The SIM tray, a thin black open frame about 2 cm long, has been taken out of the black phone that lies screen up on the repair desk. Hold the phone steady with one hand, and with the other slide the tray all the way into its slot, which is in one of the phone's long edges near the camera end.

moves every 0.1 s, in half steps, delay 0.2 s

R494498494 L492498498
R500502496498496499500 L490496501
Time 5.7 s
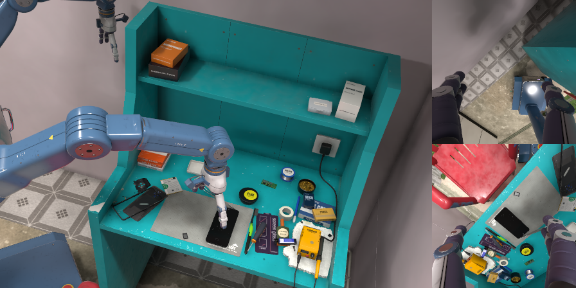C541 R519753472500600501451499587126t500425646i512574647m488574647e440672448 L419746657501600500546499411126t500575645i512426647m488426647e355670602

R504514505498486499500
R512534520498472499500
R516554532499458502500
R519566540499450502500
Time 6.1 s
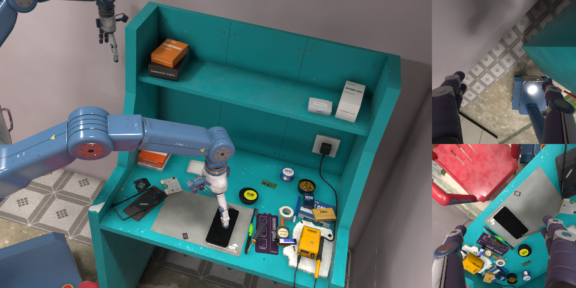C541 R521755473500600500445500583126t500425646i512574647m488574647e441673449 L419746657501600500546499411126t500575645i512426647m488426647e355670602

R514572545500446500500 L492498498
R505574544500444500500
R496578544500444500500
R490568538502454501500
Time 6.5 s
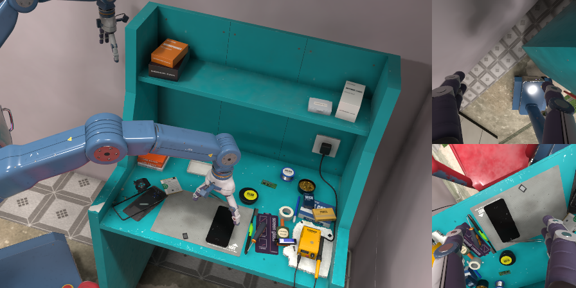C541 R526769482499600499419499558126t500425646i512574647m488574647e447685459 L419746657501600500546499411126t500575645i512426647m488426647e355670602

R487552527502466501500
R486528513502480501500
R484512500
hold
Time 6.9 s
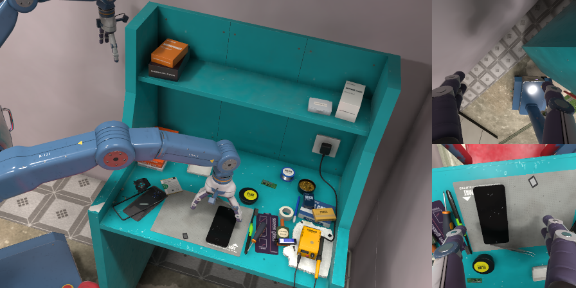C541 R527782490498600499405498531126t500425646i512574647m488574647e450697466 L419746657501600500546499411126t500575645i512426647m488426647e355670602

hold
hold
hold
hold
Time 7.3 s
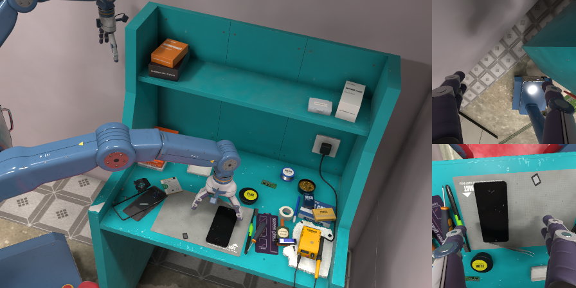C541 R527782491499600500404499529126t500425646i512574647m488574647e450699467 L419746657501600500546499411126t500575645i512426647m488426647e355670602

hold
hold
R474504490499500502500
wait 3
R479506493
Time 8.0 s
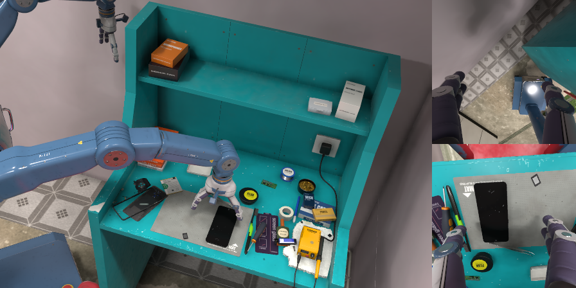C541 R527782491499600500404499529126t500425646i512574647m488574647e450697467 L419746657500600500546499411126t500575645i512426647m488426647e355670602

R479508493
R479520493
R477536492
R478554490
R478564490
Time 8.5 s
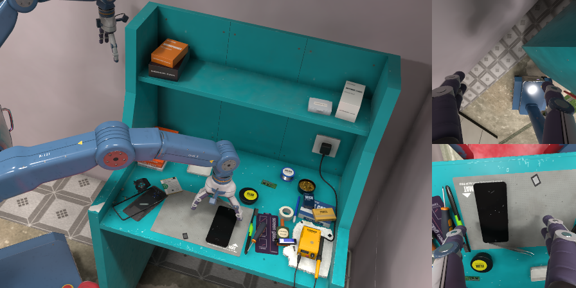C541 R527783491499600500404499529126t500425646i512574647m488574647e450698467 L419746657501600500546499411126t500575645i512426647m488426647e355670602

R478560490
R479544493
R476524493
hold
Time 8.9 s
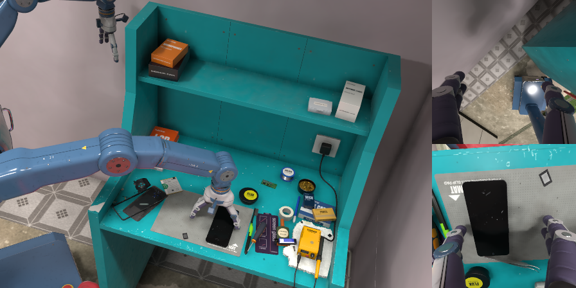C541 R527794490498600500404499529126t500425646i512574647m488574647e451704468 L419746657500600500546499411126t500575645i512426647m488426647e355670602

R471504495
R468504496499502502500
R465502496500502500500
R467500497
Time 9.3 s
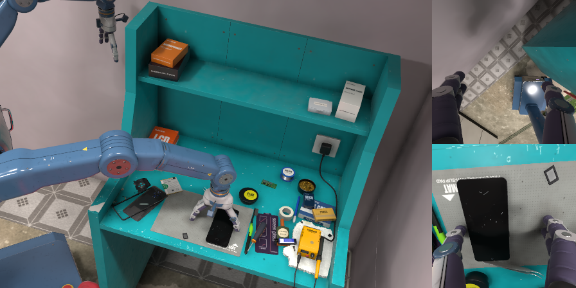C541 R526796491499600500404499529126t500425645i512574647m488574647e451705468 L419746657501600500546499411126t500575645i512426647m488426647e355670602

R469498498
R472498500500500500500
R478500499
R483498497
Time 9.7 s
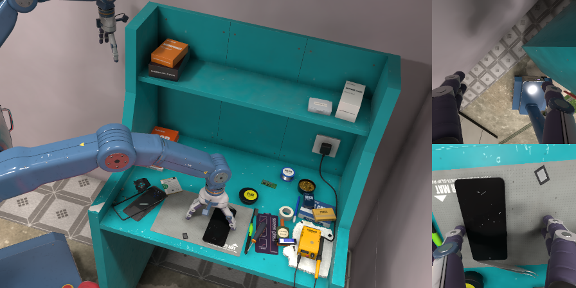C541 R523796492500600500405500530126t500424645i512574647m488574647e450700468 L419746657500600500546499411126t500575645i512426647m488426647e355670602

R491492495t500502501
R499484493
R509474489
R512466486499500502500
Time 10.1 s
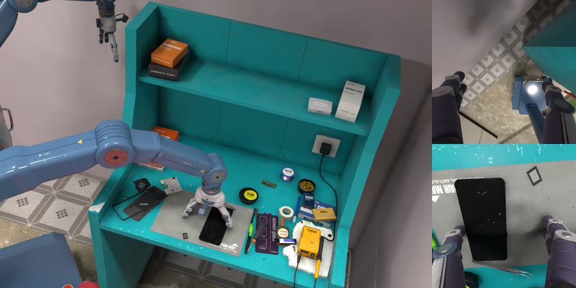C541 R521796492500600500404500530126t500424645i512574647m488574647e450697468 L419746657500600500546499411126t500575645i512426647m488426647e355670602

R512466484t500499500
R504472484
R493486487
R485496489
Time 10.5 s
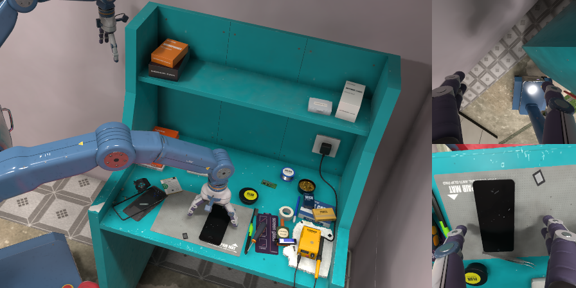C541 R525790491500600500404499529126t500425646i512574647m488574647e450699467 L419746657501600500546499411126t500575645i512426647m488426647e355670602

hold
hold
hold
hold
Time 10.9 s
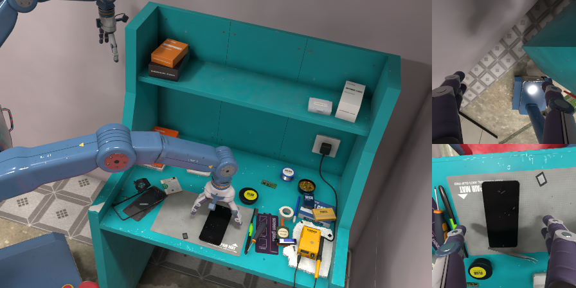C541 R527787490500600500404500529126t500424646i512574647m488574647e450699467 L419746657500600500546499411126t500575645i512426647m488426647e355670602

hold
R481506494
hold
R479506493498500503500
hold
R479506493
Rt500506500i500494500m500494500
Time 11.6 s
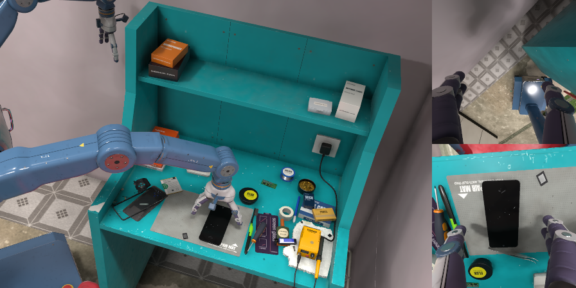C541 R527787490500600500404500529126t500424646i512574647m488574647e451700467 L419746657500600500546499411126t500575645i512426647m488426647e355670602

R477508492t500512500i500488500m500488500
R477510492499502502500i500489500m500489500
R478512490t500509499i500490499m500490499
R478514490t500507499i500489499m500489499
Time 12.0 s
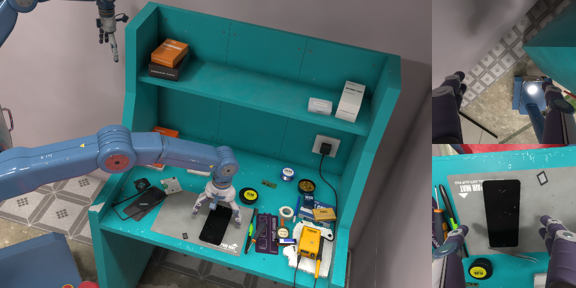C541 R528787490500600500404500529119t500431646i512567647m488567647e451701467 L419746657501600500546499411126t500575645i512426647m488426647e355670602

R478516490t500506500i500489500m500489500
R477516492498502503500t500506500i500488500m500488500
R477516492t500507500i500494500m500494500
R477516492499502502500t500508500i500495500m500495500
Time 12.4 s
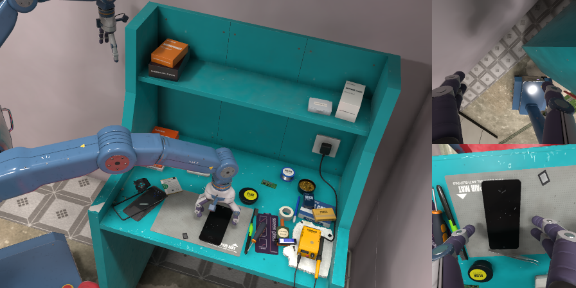C541 R528789490500600500405500530095t500441646i512553646m488553646e451701467 L419746657501600500546499411126t500575645i512426647m488426647e355670602

R477516492t500509500
R478514490t500501500i500496500m500496500
R478514490t500510500i500488500m500488500
R477514492t500501500i500499500m500499500
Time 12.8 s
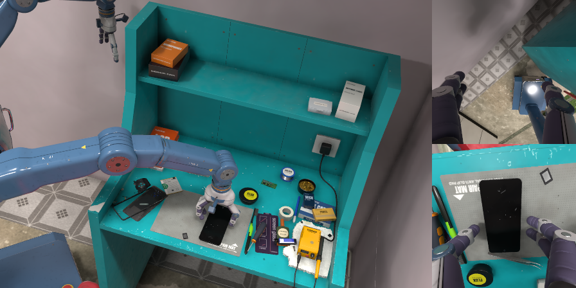C541 R528791490500600500405500531079t500450646i512546647m488546647e451703467 L419746657501600500546499411126t500575645i512426647m488426647e355670602

R477514492t500510499i500495500m500495500
R477512492t500499500i500506500m500506500
R475512491t500498500
R475512491
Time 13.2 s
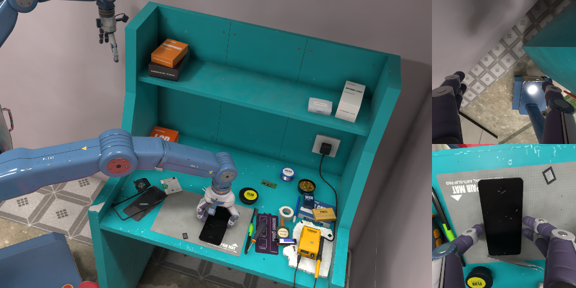C541 R528793490500600500405500531067t500456646i512540647m488540647e451704467 L419746657500600500546499411126t500575645i512426647m488426647e355670602

R475512491
R477512492
hold
hold
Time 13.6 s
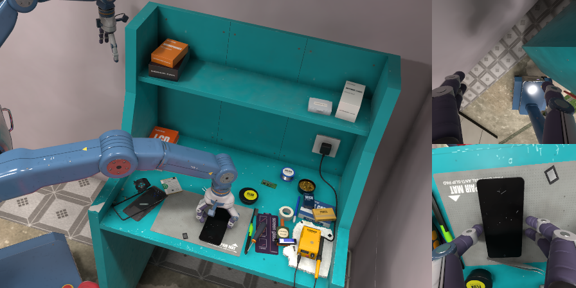C541 R528795490500600500405500531073t500454646i512545647m488545647e451705468 L419746657501600500546499411126t500575645i512426647m488426647e355670602

hold
Rt500505500i500494500m500494500
Rt500512500i500488500m500488500
Ri500488500m500488500
Rt500500499i500499500m500499500
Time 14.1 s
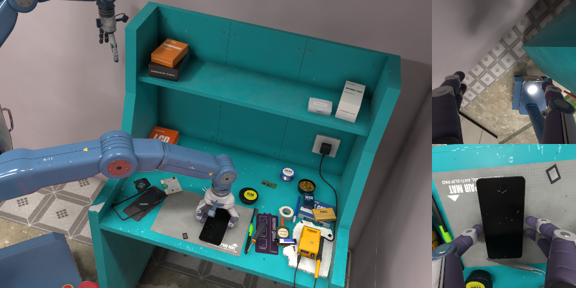C541 R528795490500600500405500531072t500455646i512544647m488544647e452706468 L419746657501600500546499411126t500575645i512426647m488426647e355670602

Rt500506499i500495499m500495499
Rt500507499i500494499m500494499
Rt500509499i500493499m500493499
Rt500508499i500492499m500492499
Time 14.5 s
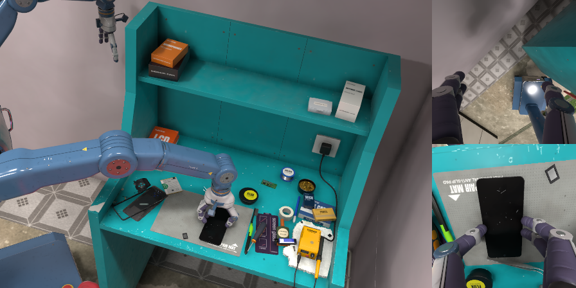C541 R528795490500600500405500531058t500462645i512537647m488537647e451706468 L419746657501600500546499411126t500575645i512426647m488426647e355670602

R475508491t500508499
Rt500509498i500492499m500492499
Rt500510498
R476506489t500511498i500491499m500491499
hold
Rt500513498i500490499m500490499
Rt500514497i500489498m500489498
hold
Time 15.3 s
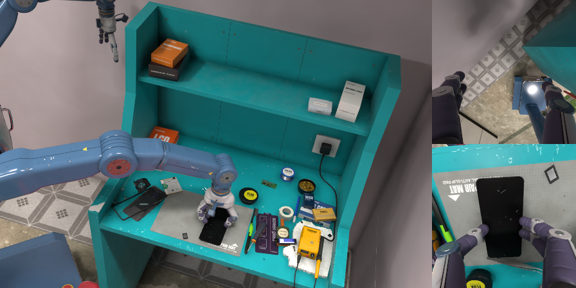C541 R528795490500600500405500531052t500465645i512534646m488534646e451706468 L419746657501600499546499411126t500575645i512426647m488426647e355670602

Rt500516496i500488498m500488498
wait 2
R475502491 L493494496
R475490491e505548512 L493480496e540522506
R477472492e505532512 L493462496e540504506
R474460490e505520512 L492452498e540494506
R469466490498502503500e505522512 L490458497e542498507
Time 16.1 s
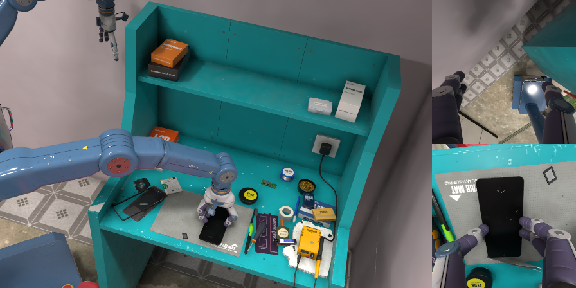C541 R528792490500600500405500531051t500465645i512534647m488534647e451704467 L419743657500600499546499411126t500575645i512426647m488426647e355669602

R472476489e505534512 L490470497e542508507
hold
hold
hold
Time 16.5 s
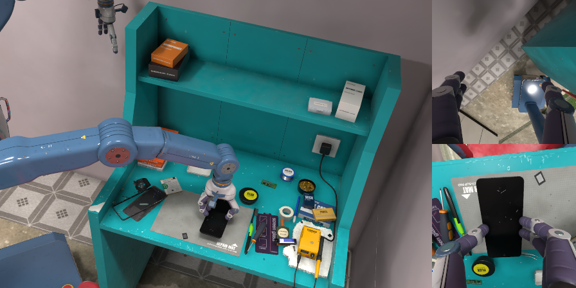C541 R528785490500600500405500532051t500465645i512534647m488534647e451696468 L419736657501600500546499411126t500575645i512426647m488426647e355660602

hold
hold
R464504494497506505500 L490508490496508500500t500492500i500508500m500508500
R458502497496512507500 L486524480488520498500t500488500i500512500m500512500
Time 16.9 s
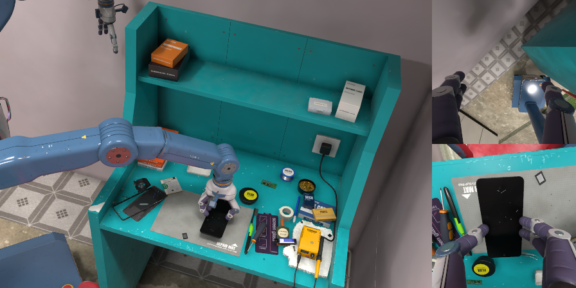C541 R528785490500600500405500532051t500465645i512534647m488534647e451695468 L419736657500600499546499411126t500575645i512426647m488426647e355660602

R448498503494522506500 L480542470479536493500t500489500i500511500m500511500
R441494506492528507500 L477550464475546488500t500491500i500511500m500511500
R435488509490534506500 L474556456470550483500t500493500i500511500m500511500
R435486509490536506500 L476554452470552481500t500494500i500511500m500511500
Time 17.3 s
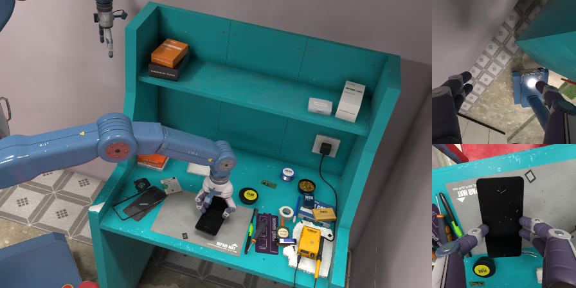C541 R524784492499600498409500542051t500465645i512534647m488534647e451692468 L417742653503599489529489405108t500563646i512438647m488438647e354661604

R434488511492538507500 L477550451470552476500t500494500i500511500m500511500
R434488511492540507500 L477546451472550473500t500494500i500511500m500511500
R436486512492540507500 L478542449472548468500t500493500i500511500m500511500
R438482513490542506500 L478538449475548463500t500492500i500511500m500511500
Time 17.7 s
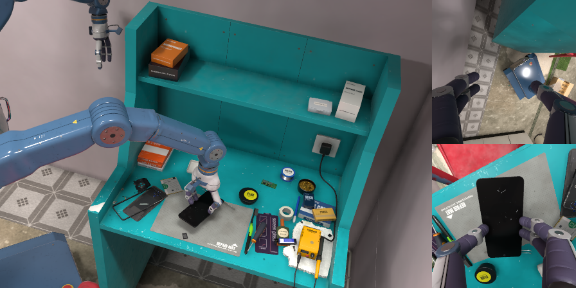C541 R513781495494600493423500564051t500465645i512534647m488534647e447683471 L414753643509594466490467406086t500555646i512452647m488452647e350665609

R441480515490542506500 L480532450477544459500t500491500i500512500m500512500
R441480515491542504500 L484528447478542458500t500491500i500512500m500512500
R441482515491542504500 L490522440479542456500t500491500i500505500m500505500
R441482515493542505500 L501512429480540454500t500490500i500505500m500505500
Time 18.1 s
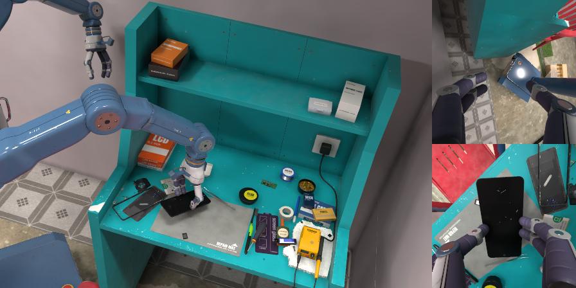C541 R501778499488599488445503583051t500465645i512534647m488534647e443675474 L412761632517582446450460423063t500545646i512465647m488465647e346670614

R439482514492542507500 L510504414481542452500t500489500
R441482515492540507500 L516496406482540455500t500497499i500505499m500505499
R441482515492540507500 L519490396481538452500t500488497i500511497m500511497
R441482515492542507500 L521486393481536452500t500496499i500503499m500503499
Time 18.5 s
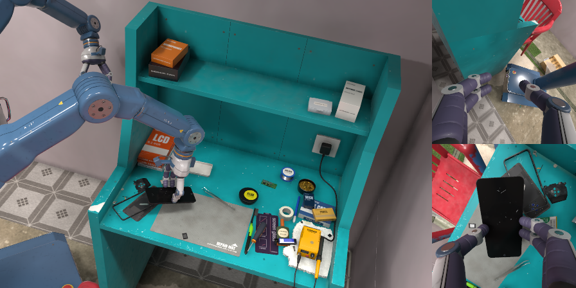C541 R489775502481597487472507596051t500465645i512534647m488534647e439669477 L413763616523566429419472449045t500533646i512471647m488471647e347673615

R441482515491542504500 L519484389480534450500t500489498i500505499m500505499
R441482515491540504500 L517484392481530448500t500501501i500494501m500494501
R438482516492542507500 L515486396480524445500
R441482515492542507500 L512486401482518446500i500495501m500495501
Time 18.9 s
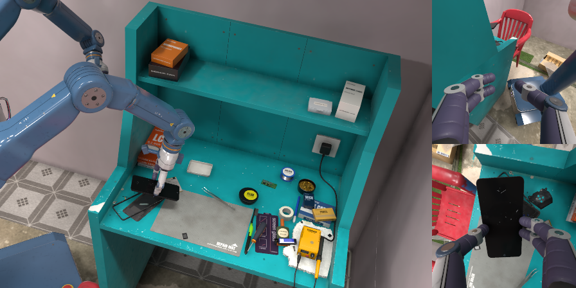C541 R478772506474596487501514599051t500465645i512534647m488534647e434664481 L418760593522548415403498474030t500525644i512478645m488478645e354672611

R441482515492542507500 L513486404483514445500
R441482515493542505500 L510486409486510444500
R438482516493542505500 L509488415489504446500t500501500
R438482516492540507500 L507490422491500447500
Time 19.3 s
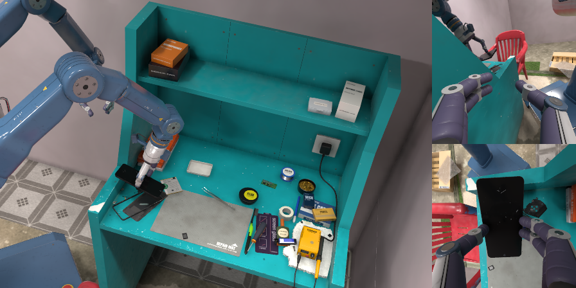C541 R466768510466594490530521593051t500465645i512534647m488534647e428660483 L422757573525527407407533485039t500528645i512472646m488472646e363672606

R438480516492542507500 L506494425495496447500
R438482516492542507500 L504498429497492448500
R438482516492542507500 L502500435501488450500
R440482517492540507500 L502504444506486453500
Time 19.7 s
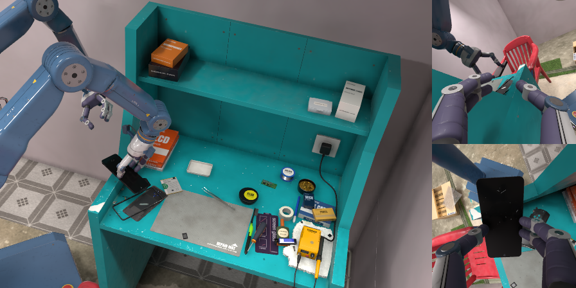C541 R453765513461592495556528578051t500465645i512534647m488534647e422655486 L424756557533512406426564482040t500529645i512472646m488472646e372673599

R441482515493540505500 L500508447510484453500
R446484513493536505500 L497510452513484457500
R458486509495528504500 L496510463512486466500
R471490507496520503500 L496508475511488476500
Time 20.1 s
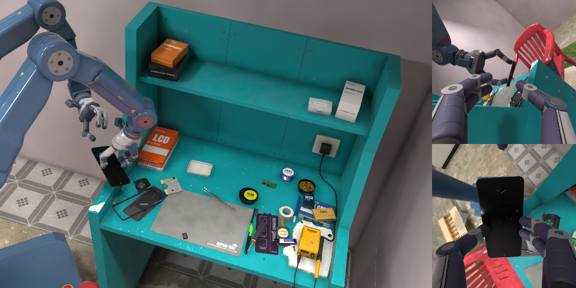C541 R442762517457590502574534558051t500465645i512534647m488534647e413650489 L425757546544503410453586479040t500529645i512472646m488472646e379675592

R483494502 L497504489507492488500
R492496502499502502500 L497500496
hold
hold
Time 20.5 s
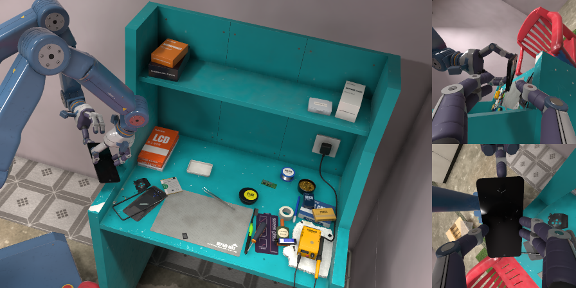C541 R437761518457590504580536547051t500465645i512534647m488534647e408648491 L425758541551501414467593482040t500529645i512472646m488472646e383677587

R497498498502500501500
hold
hold
hold
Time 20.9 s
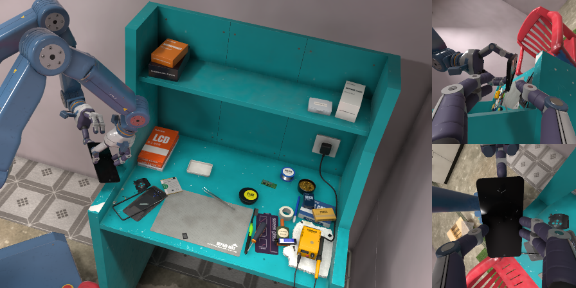C541 R437761518456590505580537547051t500465645i512534647m488534647e408648491 L425758541551501414467593482040t500529645i512472646m488472646e383677587

hold
R493496501 L494498499
hold
R493496501 L495498497
L497498498
hold
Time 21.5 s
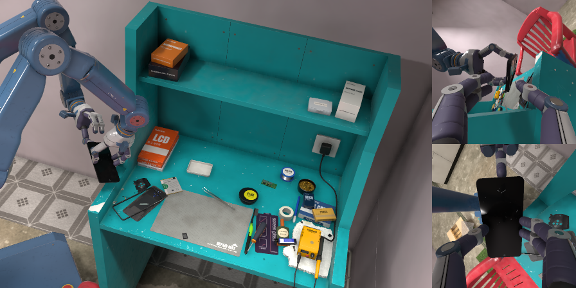C541 R437761518456590505580537547051t500465645i512534647m488534647e408648491 L425758541551501414467593482040t500529645i512472646m488472646e383676587

hold
L501500489t500495500i500505500m500505500
L508504477498502499500
L514508462
L517510454t500495500i500504500m500504500
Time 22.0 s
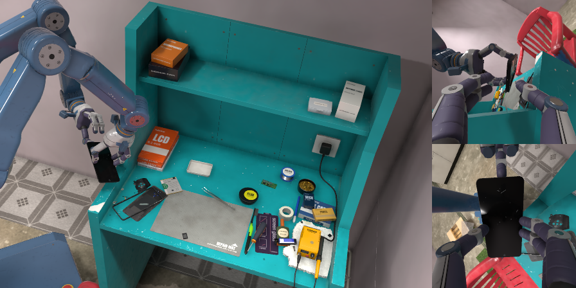C541 R437761518456590505580537547051t500465645i512534647m488534647e408648491 L425758541551501414467593482038t500528645i512473646m488473646e383676586

L517510454t500498500i500501500m500501500
L513508461t500493498i500505499m500505499
L510506469t500498500i500503500m500503500
L507504476t500492498i500506499m500506499
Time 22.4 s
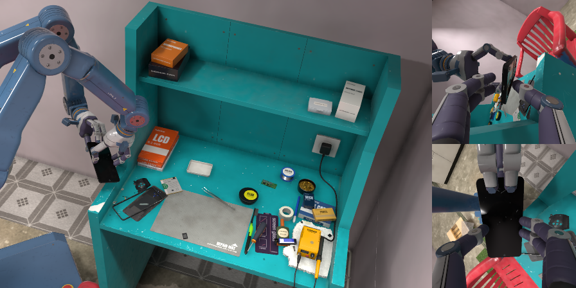C541 R437761518456590505580537547051t500465645i512534647m488534647e408648491 L429760533550501413467593482027t500522645i512478646m488478646e390679575

L502502485t500502501i500499501m500499501
Lt500494499i500505499m500505499
Lt500503502i500499501m500499501
Lt500503501
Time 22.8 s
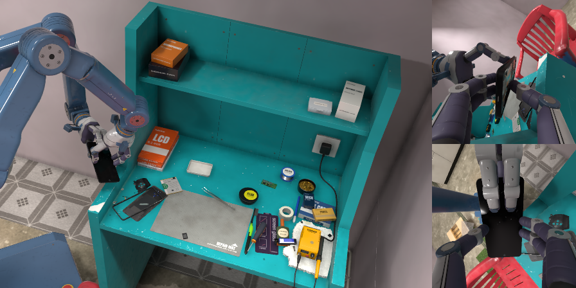C541 R437761518456590505580537547051t500465645i512534647m488534647e408648491 L431762528550501413467593482018t500517644i512482646m488482646e393680567

Lt500497501i500503501m500503501
Lt500495500i500505500m500505500
hold
Lt500495500i500506500m500506500
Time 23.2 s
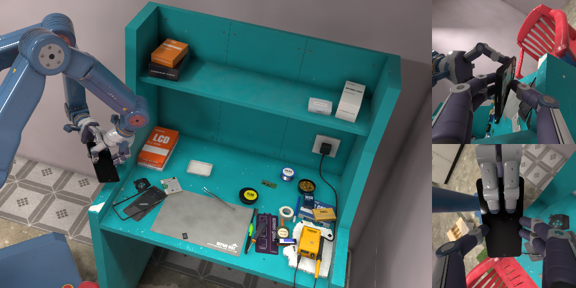C541 R437761518456590505580537547051t500465645i512534647m488534647e408648491 L431762528550501414467593482016t500517646i512484647m488484647e394680567

Lt500495500i500505500m500505500
Lt500495500i500505500m500505500
Lt500495500i500506500m500506500
Lt500499500i500503500m500503500
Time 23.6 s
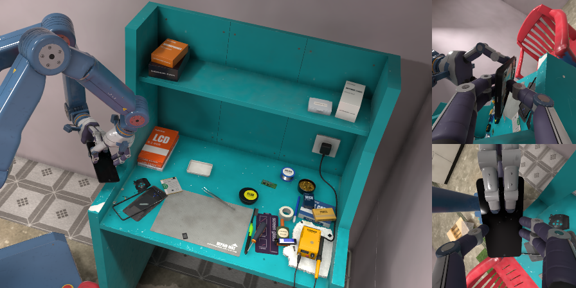C541 R437761518456590505580537547051t500465645i512534647m488534647e408648491 L431762528550501414467593482003t500510645i512490647m488490647e394680567

Lt500494497i500504498m500504498
Lt500487493i500509495m500509495
Lt500480488i500515492m500514492
hold
Lt500481490m500515493
Li500515493
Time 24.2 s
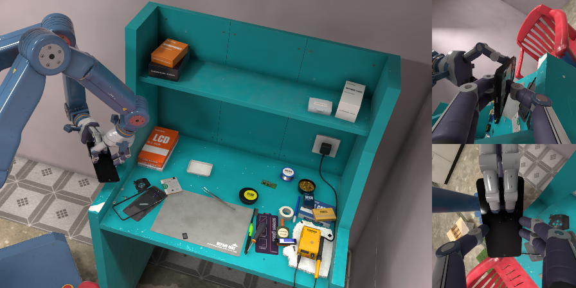C541 R437761518456590505580537547051t500465645i512534647m488534647e408648491 L431762528550501414467593482000t500507644i512494646m488494646e394680567

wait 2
Rt500513498i500490498m500490498
Rt500502502i500501502m500501502
Rt500480505i500518504m500518504
Rt500465502i500536501m500536501
Rt500465498
Rt500478496i500519497m500519497
